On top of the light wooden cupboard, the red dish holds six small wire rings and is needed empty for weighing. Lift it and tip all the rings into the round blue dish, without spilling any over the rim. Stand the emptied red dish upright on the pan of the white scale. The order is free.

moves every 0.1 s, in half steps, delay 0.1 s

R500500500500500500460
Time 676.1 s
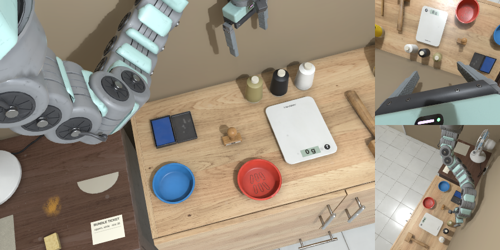C560 R523713434513599496428507431110e469651408

R500506494501498496460
R501518484504494487460
R498532469506490478500
R501540457506486470500
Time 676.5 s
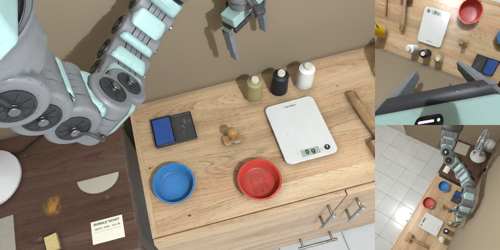C560 R523715432518598499430512429106e465653408

R500544452504486466460e399574468
R502544450501484463460
R506540452502484462460
R502542453501486463460
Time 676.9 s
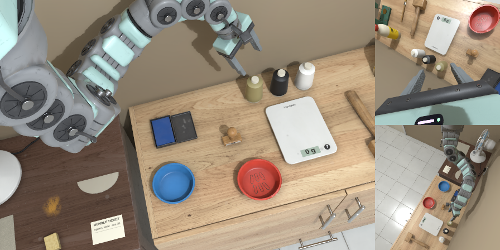C560 R524724422540592505443529423070e446666402

R502542453501486463500
R500540455499486462500
R502540450501488460500
R499540453501488460500
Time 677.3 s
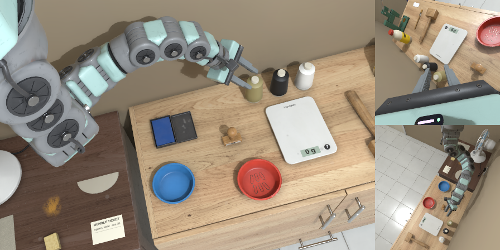C560 R524733412560579511460542418035e429678390

R500538455501488463500e435550428
R501536457500488465500
R498530463500490470500
R496524472500494476500
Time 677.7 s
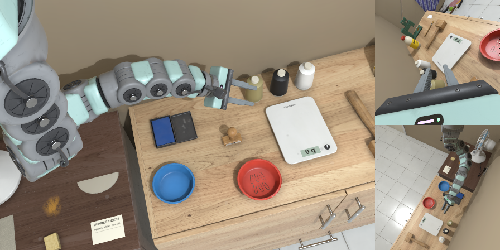C560 R524741403576562516478549416034e416689375

R499512483501496484500
hold
R501500499
hold
